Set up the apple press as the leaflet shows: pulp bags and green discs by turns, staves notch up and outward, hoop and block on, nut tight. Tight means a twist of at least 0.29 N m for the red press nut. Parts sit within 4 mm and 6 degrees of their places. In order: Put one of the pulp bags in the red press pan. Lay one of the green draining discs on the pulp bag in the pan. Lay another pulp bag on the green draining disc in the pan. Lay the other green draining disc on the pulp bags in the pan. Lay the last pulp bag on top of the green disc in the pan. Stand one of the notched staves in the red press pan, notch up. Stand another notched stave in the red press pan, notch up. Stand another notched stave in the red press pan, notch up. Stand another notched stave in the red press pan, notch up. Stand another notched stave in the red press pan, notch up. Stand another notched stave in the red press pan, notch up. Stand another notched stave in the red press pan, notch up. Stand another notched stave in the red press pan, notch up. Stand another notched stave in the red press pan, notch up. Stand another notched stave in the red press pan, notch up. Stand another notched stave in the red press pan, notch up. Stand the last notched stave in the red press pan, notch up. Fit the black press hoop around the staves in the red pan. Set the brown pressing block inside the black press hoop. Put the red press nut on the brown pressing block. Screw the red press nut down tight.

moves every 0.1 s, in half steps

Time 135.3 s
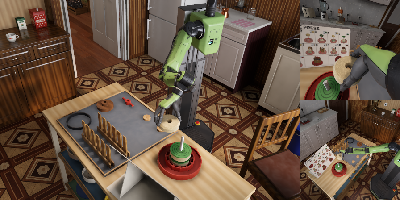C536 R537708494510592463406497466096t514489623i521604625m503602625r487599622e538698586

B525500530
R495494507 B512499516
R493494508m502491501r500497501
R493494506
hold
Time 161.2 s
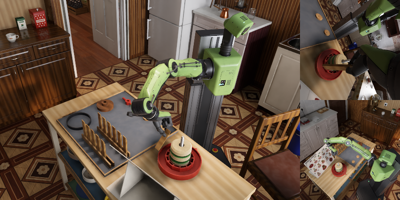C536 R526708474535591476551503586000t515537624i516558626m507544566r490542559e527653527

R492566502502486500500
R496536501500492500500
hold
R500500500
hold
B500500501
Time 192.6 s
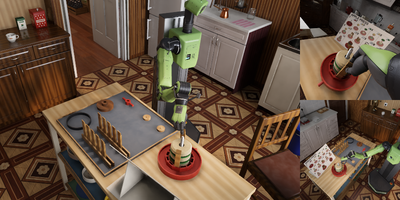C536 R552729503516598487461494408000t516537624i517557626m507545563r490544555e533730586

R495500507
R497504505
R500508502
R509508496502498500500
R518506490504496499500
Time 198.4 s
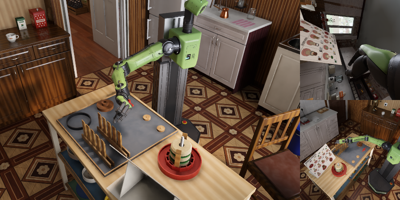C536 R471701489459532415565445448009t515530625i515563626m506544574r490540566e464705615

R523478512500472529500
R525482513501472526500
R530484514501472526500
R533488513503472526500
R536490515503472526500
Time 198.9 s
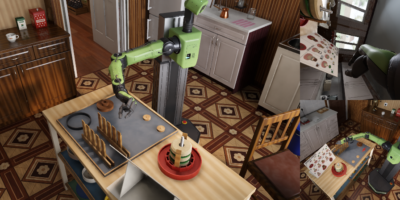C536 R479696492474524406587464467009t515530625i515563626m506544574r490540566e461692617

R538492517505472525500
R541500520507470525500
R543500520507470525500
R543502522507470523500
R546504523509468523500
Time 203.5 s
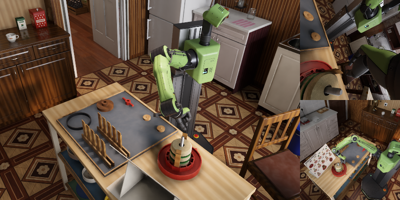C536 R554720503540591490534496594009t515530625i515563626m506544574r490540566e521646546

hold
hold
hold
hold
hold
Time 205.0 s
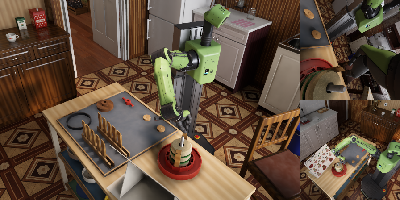C536 R555723501540591490534495594009t515530625i515563626m506544574r490540566e522648543

R498530500
R500524502
R500522500498500500500
R500522498
R500520498
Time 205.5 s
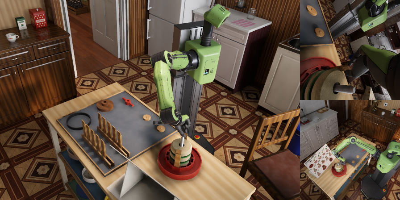C536 R554730501540591490534496594009t515530625i515563626m506544574r490540566e522650542

R500512500
R502504500
R502500500500500500500e502500500
Rt500506500i501493500e502494498
Re503486495
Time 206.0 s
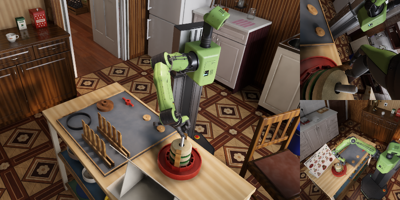C536 R554731500540591490534496594004t515533625i515560626m506544574r490540566e522652542

Rt500506499i501492499e503488493
Rt500506499i501492499e501488496
Rt500505500e501488496
Rt500502499i500497499e501488496
Rt501506498i501494497m500500499r500500499e501488496
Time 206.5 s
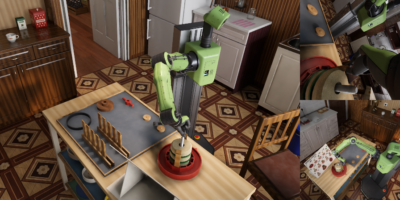C536 R554731501540591490534496594000t515536625i516554626m506544574r490540566e522652542

Rt501511495i502490495m500500497r500500497e501488496
Ri502489496e501488496
Rt501511496i502489496m500500497r500500497e501488496
Rm500500497r500500497e501488496
Rm500500497e501488496
R500500500m500500497r500501497e503490495
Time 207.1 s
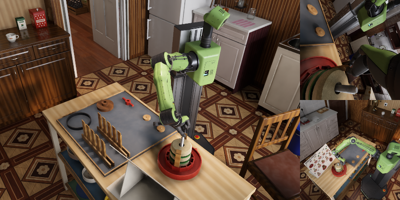C536 R554731501540591490534496594000t515538624i517554625m506544568r490540560e522652542

Re503488495
Rm500500497r500501497
hold
hold
R500486500m500501497r500501499
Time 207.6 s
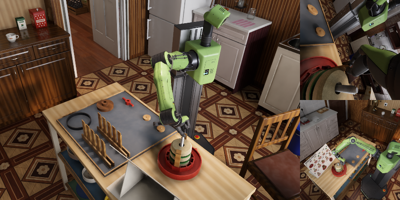C536 R554731501540591490534496594000t515538624i517554625m506544565r490542557e522651542

R502472500
R502462500502500500500
R500460502
R500468502
R500480500
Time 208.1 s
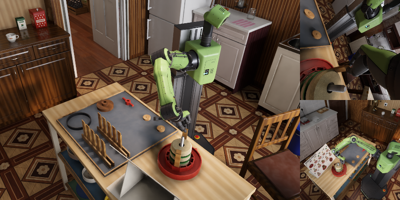C536 R554723501540591491534495594000t515538624i517554625m507545563r490542557e521648544

R500490500
hold
hold
hold
R499484504498508492500
R497468507495516487500
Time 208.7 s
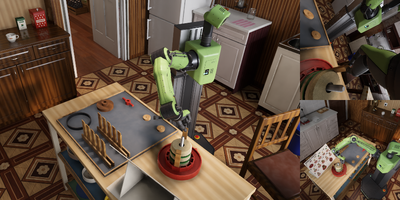C536 R554721501541590490535495593000t515538624i517554625m507545563r490542557e520647545

R498458511494524481500
R502456510495528477500
R509460506495530475500
R515466501495530475500
R520474498497530474500
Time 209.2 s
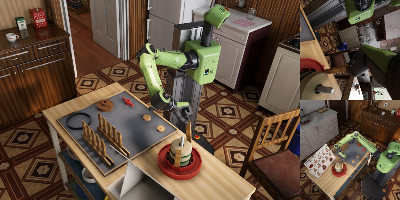C536 R556711502553581475554491584000t515538624i517554625m507545563r490542557e502650557

R523484491497530476500
R526496486497532476500t502510497r500501499
R528506480497532478500
R530514475498532480500
R527520472496534480500
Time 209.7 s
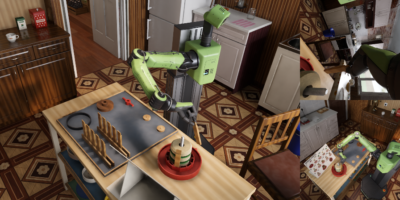C536 R563709497558568455574479564000t515538624i517554625m507545563r490543556e491661563

R524528470496534480500
R523534471494534483500
R521538471492536483500
R517540472493536485500
R513540475491536488500
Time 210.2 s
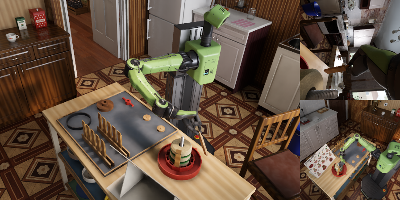C536 R569717489551556435586468540000t515538624i517554625m507545563r490543556e485677566

R510540478489536488500
R506536480490536490500
R505532483490538492500
R501526485489538494500
R500522488489538494500
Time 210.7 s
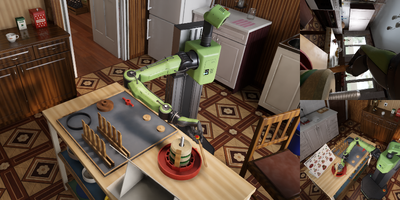C536 R569726483530546416592463513000t515538624i517554625m507545563r490543556e483697570

R496516489489538496500
R492510489489538498500
R489502488490538500500
R487498488492538500500
R487490488494538499500
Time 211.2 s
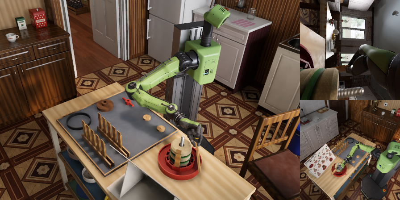C536 R566728480503538408591461487000t515538624i517554625m507545563r490543556e487719574

R485484487496540501500
R480480484498540502500
R479476480502538502500
R477470476504538501500
R475462470508538500500
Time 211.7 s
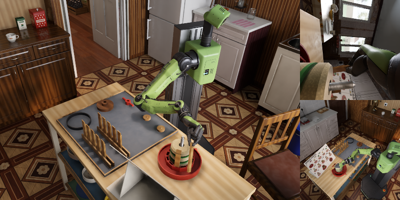C536 R560723476471537412582461457000t515538624i517554625m507545563r490543556e501738571

R470454463512538500500
R467448458514538497500
R458442454515536495500
R449436453517534494500
R440432455519534492500
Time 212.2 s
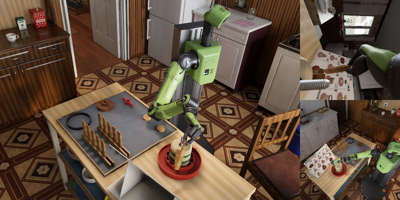C536 R549710465444549433559468426000t515538624i517554625m507545563r490543556e522740554

R433430461520534490500
R424432467518532488500
R417434474518532486500
R410438482517532484500
R406442489517532482500
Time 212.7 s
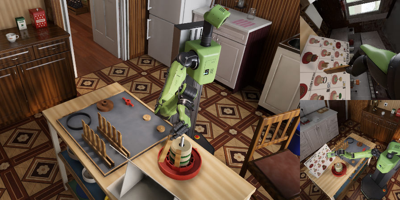C536 R532695458436564458535476409000t515538624i517554625m507545563r490543556e529722538

R403450498514532481500
R401456506514530479500t503510497
R401462515514530479500
R406468520512528479500
R422476520508524482500
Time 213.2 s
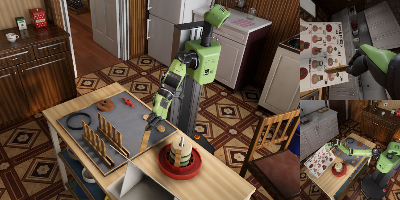C536 R505683460443581487503487401000t516538624i517554625m507545563r490543556e524703534

R442484518507518486500
R469492510505510493500
hold
hold
hold
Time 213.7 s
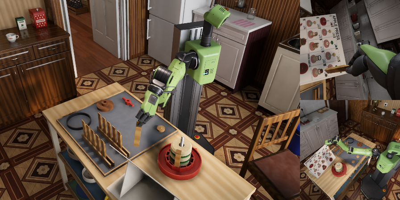C536 R497682463449586494494490401000t516538624i517554625m507545563r490543556e522698534

R500500502 B495500508
B485500523
R502498502 B474499541
R503494505500500500500 B465498555
R505496503 B459498565
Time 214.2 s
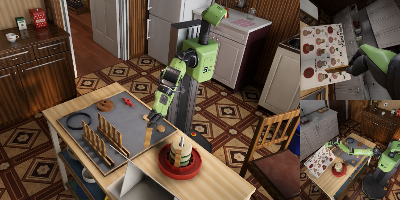C536 R512682463449586489505490401000t516538624i517554625m507545563r490543556e529698536

B455497570
R500500500 B455497571
B456497568
B462498559
B469498548
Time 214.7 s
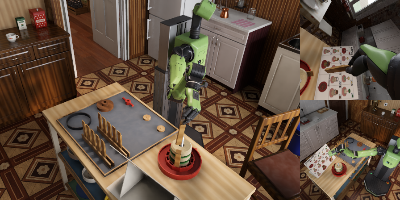C536 R547682469454586477529490405000t516538624i517554625m507545563r490543556e546698544

R500500498 B479499532
B490500515
R497500496
hold
hold
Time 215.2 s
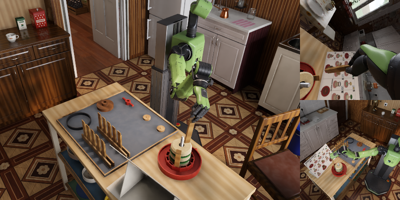C536 R555682472455585474534490407000t516538624i517554625m507545563r490543556e549698546

hold
hold
hold
hold
hold
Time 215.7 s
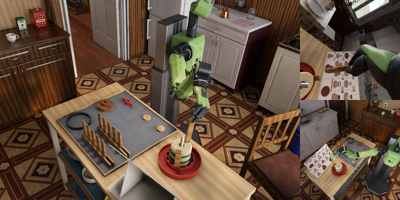C536 R555682472455586474534490407000t516538624i517554625m507545563r490543556e549698546

Rt501510497i502488496
hold
R502516498500504500500
R503540495502508500500
R503558493504512499500
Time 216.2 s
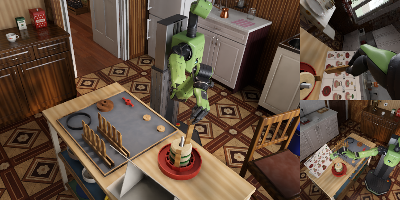C536 R555684471455586475533490406000t516537624i517553626m507545562r490543556e549700547

R503568493504512499500
R503570495502512502500
R503570495502510502500
R505570497500508502500
R506572499501506504500
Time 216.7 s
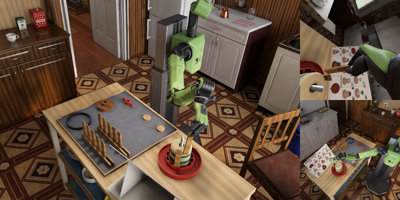C536 R556702470452586482523493403000t516537624i517553626m507545562r490543556e545710549

R506570501501504504500
R507568503501504504500
R505560503501502504500
R503550504
R503534504500500502500
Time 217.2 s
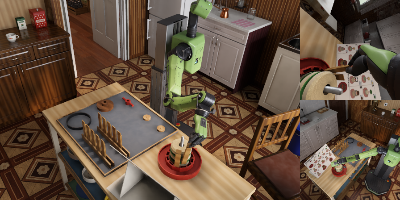C536 R557719470448584484520494402000t516537624i517553626m507545562r490543556e542719553

R503520504
R503508504
hold
hold
hold
R498500500500502500500
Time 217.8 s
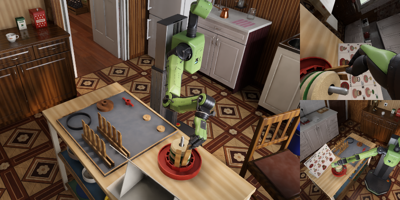C536 R557723471447584485520494402000t516537624i517553626m507545562r490543556e541721553

R496502501500504498500
R496504499498504498500
R498504498498504498500
R500506500498502498500
R500508502
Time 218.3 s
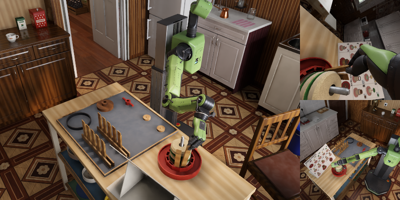C536 R556724471449584485517493402000t516537624i517553626m507545562r490543556e540721554

R504508501
R506504501500500498500
R506500501
R506498499500500498500
R504502499
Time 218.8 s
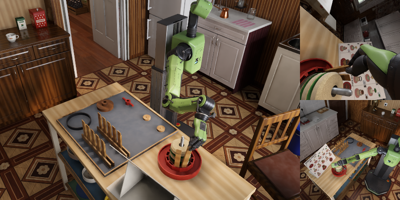C536 R557725471449585484517492402000t516537624i517553626m507545562r490543556e541722554

R500508498
R489508498500500502500
R479506496499502506500
R477506497
R483506497499502504500
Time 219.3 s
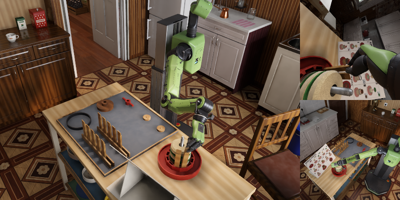C536 R555727470447584485517492402000t516537624i517553626m507545562r490543556e539722554

R492504500
hold
hold
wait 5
R511500502500498498500
R521498504501498496500
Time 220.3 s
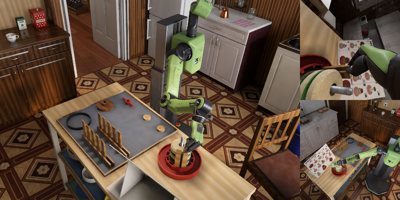C536 R553728470446583485516492402000t516537624i517553626m507545562r490543556e538722554

R524494505501498496500
R519490504501498496500
R511484504
R507480503
hold
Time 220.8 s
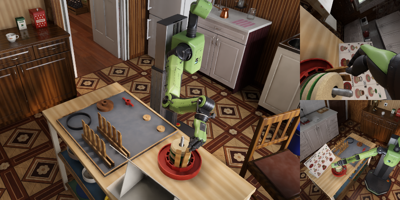C536 R558725471450585484517492402000t516537624i517552625m507545562r490543556e541722554

R500494502t502512496
hold
Rt500504499i500497499m500500501r500499501
Rm500499503r500499502
Rr500499503
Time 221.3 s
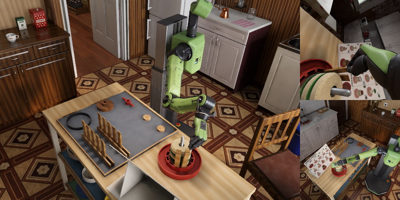C536 R558724471450585484518492402000t515541623i517550625m506545564r490543557e541721554

hold
R498510498500502500500
R496518499t501502499i500497499m500500501
R496522499500502500500t501503499
R498524500t502504499i501496498
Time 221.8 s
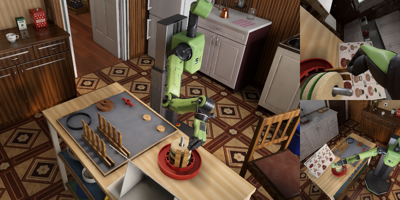C536 R557726471449585485516492402000t514542623i517550625m506544566r490542559e540722554

R504518499m500500499
R508512498
R510508498502500498500
R509506496502500498500m500500501
R507510496
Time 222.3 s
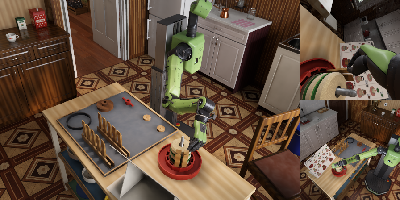C536 R558728471450585485516492402000t511542623i517550624m507544565r490542559e541723554

R502512498t504505499i500494498
R491514498500502502500t505506498i501492497m500500499
R482516493501502504500t506507498r500500499
R480518492501502504500t506504499m500500498
R482522493501502504500t506504499i501494498r500501498
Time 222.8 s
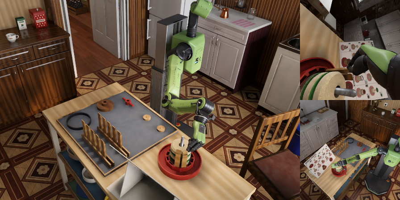C536 R556729471449584485516492402000t510546621i517548624m507544565r490542558e539723555

Rm500501498
R488522492
R488522492r500500499
hold
R488522492
hold
R490522492
R499522494504500499500
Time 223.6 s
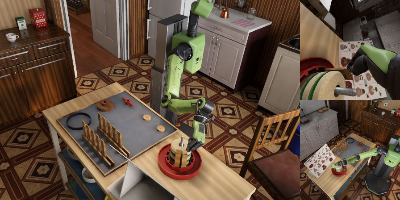C536 R556729471448584484516491402000t510546621i517548624m507545563r490543556e539723555

R507522496504500497500
R512516498503500495500
R516510497503500495500
R511502496
R507494496502498500500i501493497
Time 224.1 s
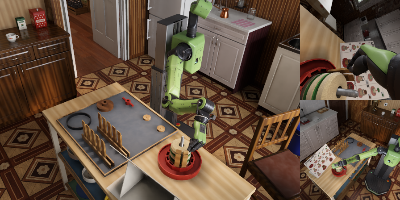C536 R558729471450586485516492402000t508546621i517548624m507545563r490543556e540723555

R504494499
hold
hold
R498500500
hold
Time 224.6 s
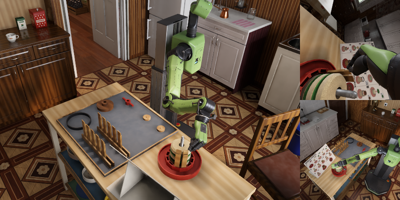C536 R559728471451586485517492402000t508545621i518546624m507545563r490543556e541723554

hold
R502496498
R502488489500496500500t507497502i499502501m500500499
R504478481500494500500i500502501m500499501r500500501
R505474476500492500500t507497501m500499503r500499503
